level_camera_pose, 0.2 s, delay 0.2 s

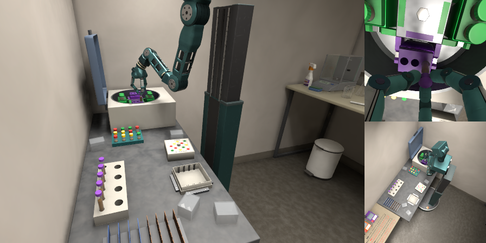R -259 370 1233, -1 100 2, 100 1 -3, 15, tips 0 -16 152, 15 8 152, -13 7 152. Base. Camera 610, 1 42 91, 100 -3 0
R435593558499600502600501497015t500500500i500500500m500500500 B500500500

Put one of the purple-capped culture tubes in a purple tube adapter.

R435600558499600502600501497001t500507497i490493494m510494495
